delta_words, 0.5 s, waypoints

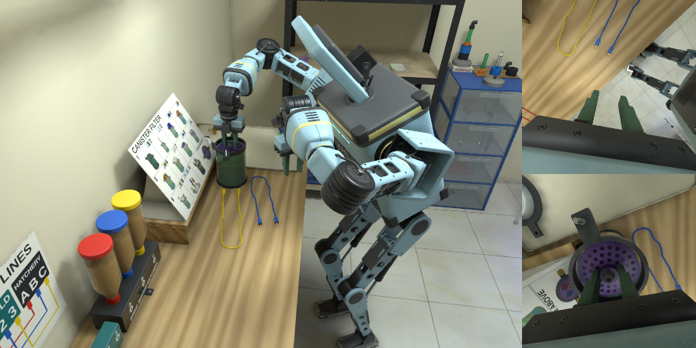R -121 812 1353, 0 100 0, 97 0 -25, 30. L 98 699 1021, 0 100 1, 91 0 41, 36. Base. Camera 977, 0 57 82, 100 0 0

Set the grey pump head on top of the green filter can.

R up 8 open 14 L right 0 B500500500
